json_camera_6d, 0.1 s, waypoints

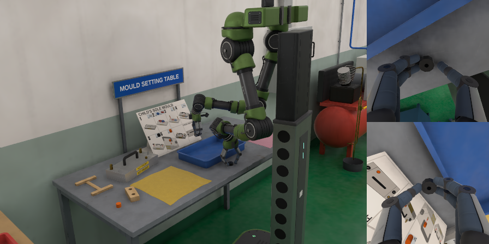R 85 72 2237, 5 95 30, 32 27 -91, 22, tips 0 -19 145, 12 19 145, -12 20 146. L 269 227 1967, 6 95 30, 97 -12 21, 34, tips 0 28 146, 12 -24 147, -12 -23 147. Base. Camera 833, -5 -95 -30
{"right": {"position": [0.085, 0.072, 2.237], "rotation": [0.945, -0.146, 0.292, 0.322, 0.268, -0.908], "gripper": 0.022, "thumb": [0.000, -0.019, 0.145], "index": [0.012, 0.019, 0.145], "middle": [-0.012, 0.020, 0.146]}, "left": {"position": [0.269, 0.227, 1.967], "rotation": [-0.238, -0.280, 0.930, 0.970, -0.124, 0.211], "gripper": 0.034, "thumb": [0.000, 0.028, 0.146], "index": [0.012, -0.024, 0.147], "middle": [-0.012, -0.023, 0.147]}, "base": [0.000, 0.000, 0.000]}

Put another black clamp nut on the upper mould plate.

{"right": {"position": [0.085, 0.072, 2.237], "rotation": [0.946, -0.143, 0.290, 0.319, 0.270, -0.908], "gripper": 0.007, "thumb": [0.000, -0.011, 0.143], "index": [0.012, 0.012, 0.143], "middle": [-0.012, 0.014, 0.144]}, "left": {"position": [0.269, 0.229, 1.966], "rotation": [-0.238, -0.277, 0.931, 0.970, -0.118, 0.213], "gripper": 0.022, "thumb": [0.000, 0.021, 0.145], "index": [0.012, -0.018, 0.147], "middle": [-0.012, -0.017, 0.147]}, "base": [0.000, 0.000, 0.000]}
